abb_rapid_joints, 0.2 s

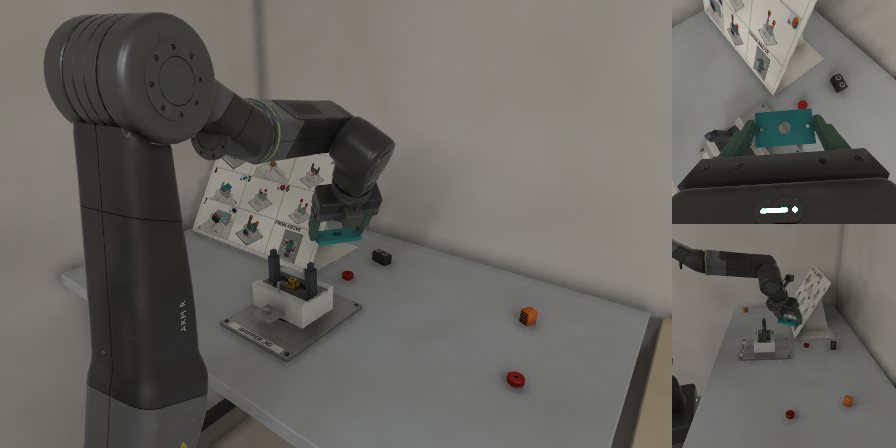R joints 2 17 80 29 60 -56, 580 15 949, 43 40 -81, 69 -73 0, 83. Torso joints 248. Base. Camera -154 -327 1284, 84 39 -37, 42 -91 0
MoveAbsJ [2.4,17.1,79.8,29.1,59.6,-55.6], vmax, fine, tool0;
g_MoveTo 83.1;
Set_torso [248.4];
Set_base [0.0,0.0,0.0];

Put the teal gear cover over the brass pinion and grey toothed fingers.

MoveAbsJ [2.1,15.5,79.6,31.5,65.6,-62.2], vmax, fine, tool0;
g_MoveTo 70.5;
